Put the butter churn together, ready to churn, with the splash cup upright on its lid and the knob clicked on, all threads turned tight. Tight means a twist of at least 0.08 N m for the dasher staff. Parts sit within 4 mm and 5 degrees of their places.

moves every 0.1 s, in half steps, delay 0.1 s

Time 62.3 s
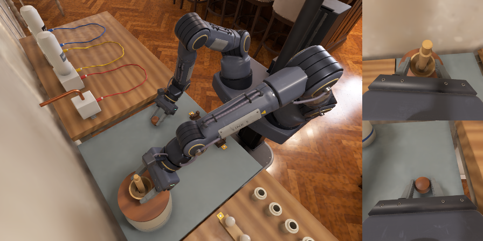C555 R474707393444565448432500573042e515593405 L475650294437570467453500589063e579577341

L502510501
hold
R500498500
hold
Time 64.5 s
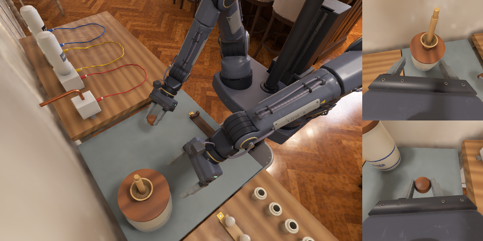C555 R474674371449564443425500566042e535567420 L504639299434570475465500594090e606564339

R504416425500494500500 L587454475501524498500
R502416425500494500500 L588466471501524498500
R503414423500494500500 L591480469500524500500
R502414425499492502500 L592490470500524500500
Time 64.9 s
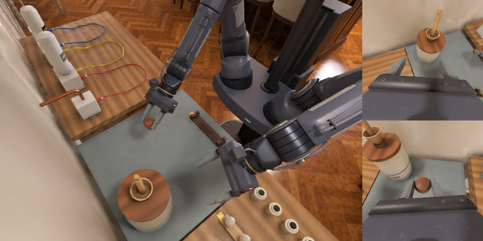C555 R475657355452565441422500563042e540562428 L522631293431571486480500598090e628563334

R503414423497492501500 L595500469500524500500
R502416427498494499500 L595512469500524500500
R502414425498494499500 L591520470500522500500
R502412425500494500500 L579522474500518500500
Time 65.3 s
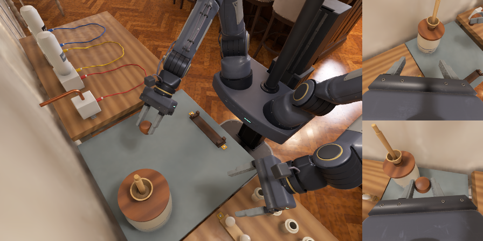C555 R475639339455564438419500559042e538561433 L542632287429571498497500600090e639563335

R503416423499492502500 L554516484500512500500
R503424423499492502500
R503430417498494499500 L506500500
R502442412498494499500
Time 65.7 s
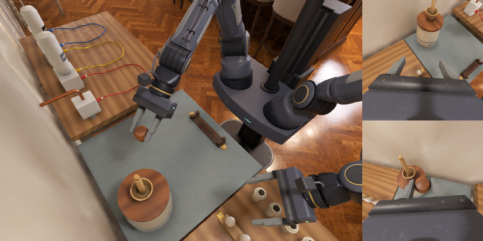C555 R476623323458564436416500555042e535563430 L551635284429570503504500600090e642564335

R502452406498492499500
R502462399499492502500
R502474406497492501500
R504490419497494501500
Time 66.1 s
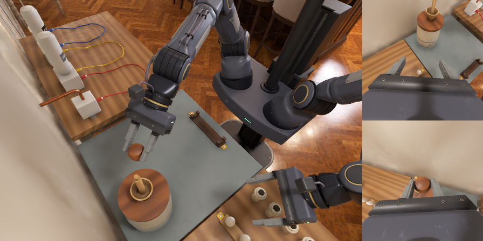C555 R477614303461565434414500550042e531572416 L551635284429571503504500600090e642564335

R500502449
R501512479 L501498504
R499510497
R499506504
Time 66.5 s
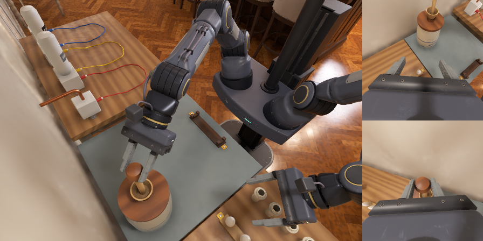C555 R477616293463564433413500549042e530580405 L551635284429571503504500600090e642564335

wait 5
R501498504
hold
hold
R501496504
